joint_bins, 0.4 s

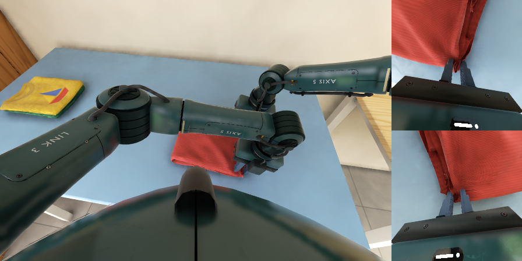R joints 91 36 -117 89 -81 54 60, 493 -155 798, 2 21 -98, 21 96 20, 18. L joints 72 -16 -99 74 -110 94 -99, 346 -133 798, 8 20 -98, -21 -95 -21, 18. Torso joints 366. Base. Head 0 52. Camera 104 0 1287, 62 0 -79, 0 -100 0

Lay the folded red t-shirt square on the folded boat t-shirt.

128 125 129 126 130 129 129 13 129 131 128 132 128 129 130 12 128 128 128 128 128 128
